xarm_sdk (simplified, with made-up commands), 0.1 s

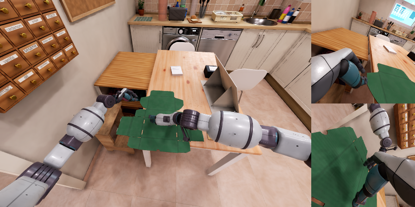R 633 -7 783, 58 5 -81, 0 100 7, 119, tips 21 -13 152, 30 130 154, 6 130 155. L 832 209 776, 23 -73 -64, -95 -30 0, 5, tips 21 -40 153, 24 -76 155, 9 -54 93. Base. Head 4 48. Camera 202 6 1424, 67 5 -74, 7 -100 0
right.set_servo_cartesian([632.8, -7.1, 783.4, 175.3, 35.5, 177.1])
right.set_gripper_position(850)
right.move_thumb(21.4, -13.4, 151.9)
right.move_index(30.0, 129.6, 153.6)
right.move_middle(5.7, 130.0, 154.7)
left.set_servo_cartesian([832.3, 209.2, 775.6, 179.6, -49.9, -72.1])
left.set_gripper_position(34)
left.move_thumb(21.3, -40.1, 153.3)
left.move_index(23.9, -75.9, 154.6)
left.move_middle(8.9, -54.4, 93.4)
base.move(0.0, 0.0, 0.0)
head.move(4.1, 47.9)

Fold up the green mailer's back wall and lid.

right.set_servo_cartesian([632.7, -7.1, 781.4, 175.3, 35.5, 177.2])
right.move_thumb(21.5, -13.7, 151.8)
right.move_index(29.9, 129.7, 153.9)
right.move_middle(5.8, 129.6, 154.6)
left.set_servo_cartesian([832.8, 208.6, 773.6, 179.6, -50.2, -72.3])
left.set_gripper_position(33)
left.move_thumb(21.0, -39.9, 153.2)
left.move_index(23.6, -75.2, 154.9)
left.move_middle(8.9, -54.4, 93.5)
base.move(-0.1, 0.0, 0.0)
head.move(4.2, 47.9)
